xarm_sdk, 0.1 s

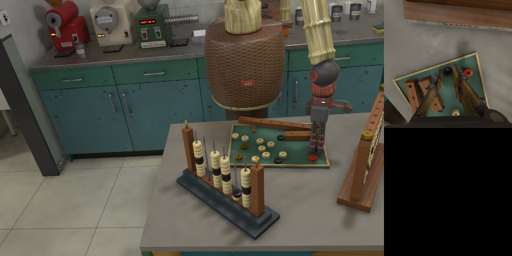R 567 213 32, -1 0 -100, 92 -39 -1, 24. Base. Camera 1549 -78 781, -83 -12 -54, -6 99 -12
arm.set_servo_cartesian([567.1, 213.4, 32.2, -179.6, 0.4, 67.3])
arm.set_gripper_position(157)
base.move(0.0, 0.0, 0.0)

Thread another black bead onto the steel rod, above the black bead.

arm.set_servo_cartesian([570.0, 210.8, 47.0, -179.5, 0.5, 67.3])
arm.set_gripper_position(121)
base.move(0.2, 0.0, 0.0)
